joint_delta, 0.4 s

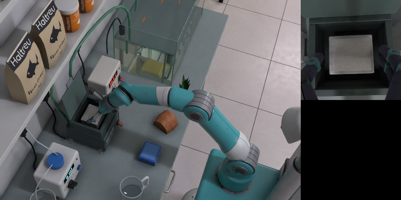R joints 0 35 77 -9 39 80, 643 -1 159, 57 0 -82, 0 -100 0, 83, tips 0 -49 122, 10 48 123, -10 48 123. Torso joints 525. Camera 188 786 1526, 16 -55 -82, -94 -35 4

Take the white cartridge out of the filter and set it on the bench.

R500521521514449513501t500499500i500500500m500500500
